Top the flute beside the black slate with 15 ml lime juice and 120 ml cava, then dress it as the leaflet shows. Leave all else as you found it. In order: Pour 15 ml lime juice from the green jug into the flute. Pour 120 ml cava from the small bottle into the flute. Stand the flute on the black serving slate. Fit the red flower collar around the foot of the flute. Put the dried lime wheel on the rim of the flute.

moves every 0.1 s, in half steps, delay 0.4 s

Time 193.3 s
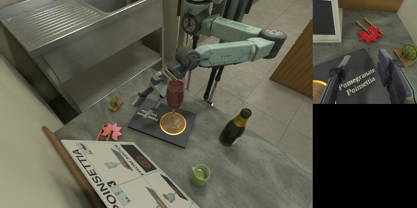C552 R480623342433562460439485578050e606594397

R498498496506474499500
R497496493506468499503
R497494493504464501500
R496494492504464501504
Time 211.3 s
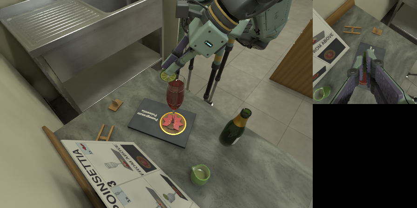C552 R505568334443582506509500600004e583575385

hold
hold
R500502500500500500510
R500502500500500500509
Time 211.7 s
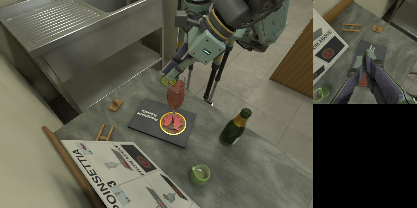C552 R505572333443582506510500599004e585578385

R500500500
hold
hold
hold
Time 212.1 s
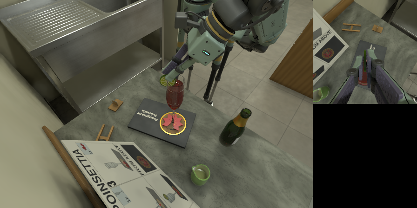C552 R505573333443582506510500599008e585578385

hold
hold
hold
hold
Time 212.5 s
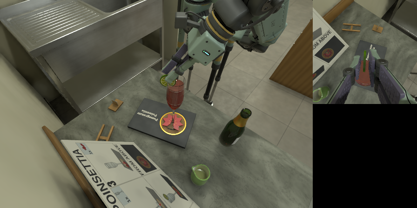C552 R505573333443582506510500599015e585578385

hold
hold
hold
hold
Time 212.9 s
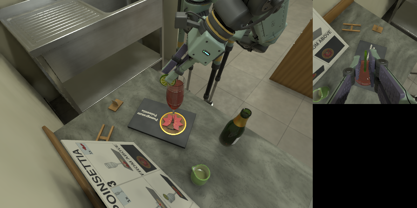C552 R505573333443582506510500599015e585578385

hold
hold
hold
hold
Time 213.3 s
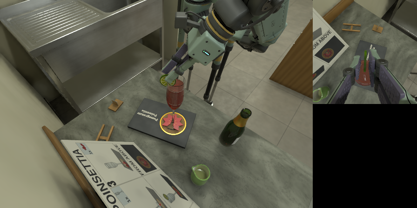C552 R505573333443582506510500599015e585578385

hold
hold
hold
hold
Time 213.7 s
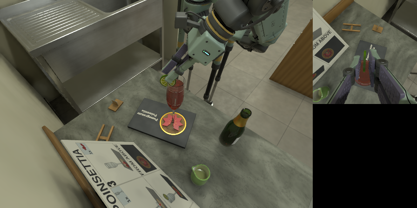C552 R505573333443582506510500599015e585578385

hold
hold
hold
hold
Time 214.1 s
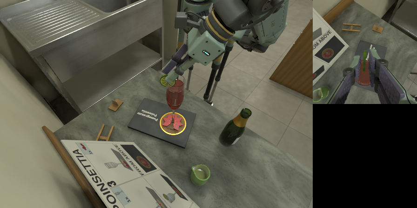C552 R505573333443582506510500599015e585578385

hold
hold
hold
hold
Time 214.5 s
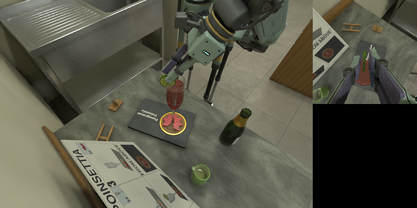C552 R505573333443582506510500599015e585578385

R500480500
R502462504502498501508
R510452521501496503500
R521456538499492504520
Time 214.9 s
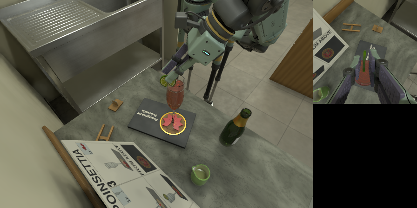C552 R505573333443582506510500599015e585578385

R530474553498490506500
R533494563500490507521
R535502566502492508500
R535502566502492508518
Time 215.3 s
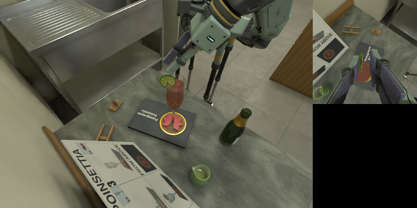C552 R507565336442581505508500600022e585574386

R535502566501490506500
R534502565501490506514
R528502555501492506500
R521502540501496506500
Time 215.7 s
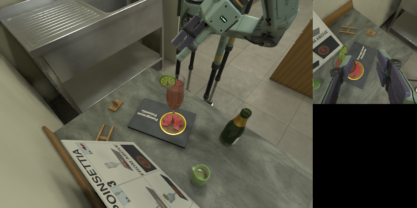C552 R514563350438578500501501600048e597578393

R512502522
hold
hold
hold
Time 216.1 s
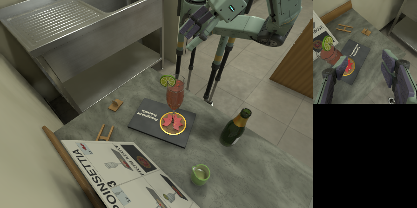C552 R520563362435575495493501600065e608583401

hold
hold
hold
hold
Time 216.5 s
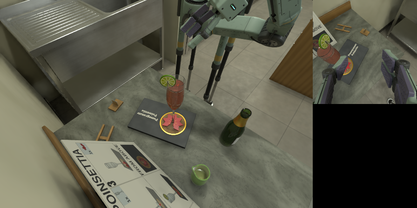C552 R521564364434575495493500600065e610585403

hold
hold
hold
hold
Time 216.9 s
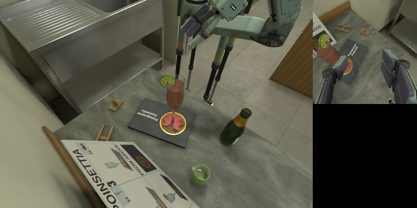C552 R521564364434575496493500600065e610585403

hold
hold
hold
hold
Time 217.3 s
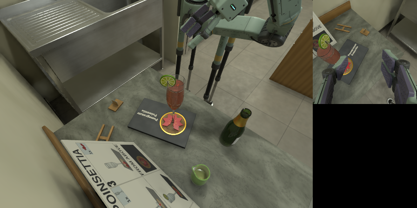C552 R521564364434575496493500600065e610585403

hold
hold
hold
hold
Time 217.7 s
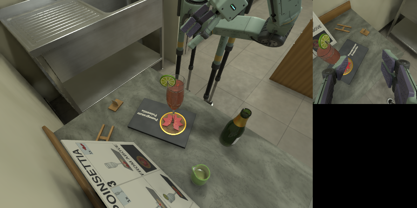C552 R521564364434575496493500600065e610585403

done
